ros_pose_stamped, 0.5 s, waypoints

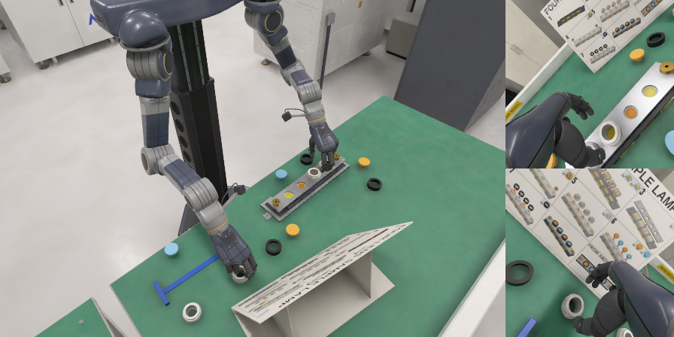R 523 -297 78, 0 0 -100, 100 0 0, 60, tips 15 10 124, 24 84 125, 7 84 125, -10 40 66, -21 39 60. L 424 145 97, 0 0 -100, -97 26 0, 59, tips 15 -10 124, 24 -84 125, 6 -84 125, -10 -40 65, -21 -39 59. Base. Camera 891 -544 906, -53 45 -72, 67 75 -3
right_pose: {position: {x: 0.5229, y: -0.2967, z: 0.0777}, orientation: {x: -0.707, y: -0.708, z: 0.000, w: 0.002}}
right_gripper: {position: 0.0596}
right_thumb: {thumb_x: 0.0154, thumb_y: 0.0097, thumb_z: 0.1241}
right_index: {index_x: 0.0239, index_y: 0.0843, index_z: 0.1249}
right_middle: {middle_x: 0.0068, middle_y: 0.0843, middle_z: 0.1249}
right_ring: {ring_x: -0.0097, ring_y: 0.0402, ring_z: 0.0657}
right_little: {little_x: -0.0214, little_y: 0.0389, little_z: 0.0596}
left_pose: {position: {x: 0.4236, y: 0.1450, z: 0.0968}, orientation: {x: -0.608, y: 0.794, z: 0.000, w: 0.001}}
left_gripper: {position: 0.0586}
left_thumb: {thumb_x: 0.0150, thumb_y: -0.0102, thumb_z: 0.1243}
left_index: {index_x: 0.0237, index_y: -0.0837, index_z: 0.1255}
left_middle: {middle_x: 0.0063, middle_y: -0.0839, middle_z: 0.1251}
left_ring: {ring_x: -0.0096, ring_y: -0.0405, ring_z: 0.0646}
left_little: {little_x: -0.0209, little_y: -0.0388, little_z: 0.0593}
base: {forward: 0.0000, left: 0.0000, turn_left: 0.000}

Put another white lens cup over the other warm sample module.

right_pose: {position: {x: 0.5233, y: -0.2964, z: 0.0581}, orientation: {x: -0.707, y: -0.707, z: -0.001, w: 0.001}}
right_gripper: {position: 0.0599}
right_thumb: {thumb_x: 0.0155, thumb_y: 0.0094, thumb_z: 0.1240}
right_index: {index_x: 0.0239, index_y: 0.0846, index_z: 0.1249}
right_middle: {middle_x: 0.0067, middle_y: 0.0844, middle_z: 0.1246}
right_ring: {ring_x: -0.0098, ring_y: 0.0398, ring_z: 0.0655}
right_little: {little_x: -0.0214, little_y: 0.0389, little_z: 0.0600}
left_pose: {position: {x: 0.4758, y: 0.2903, z: 0.1089}, orientation: {x: -0.608, y: 0.794, z: 0.000, w: 0.000}}
left_gripper: {position: 0.0588}
left_thumb: {thumb_x: 0.0147, thumb_y: -0.0102, thumb_z: 0.1243}
left_index: {index_x: 0.0237, index_y: -0.0839, index_z: 0.1255}
left_middle: {middle_x: 0.0058, middle_y: -0.0842, middle_z: 0.1251}
left_ring: {ring_x: -0.0097, ring_y: -0.0405, ring_z: 0.0653}
left_little: {little_x: -0.0207, little_y: -0.0388, little_z: 0.0593}
base: {forward: 0.0001, left: 0.0000, turn_left: 0.000}
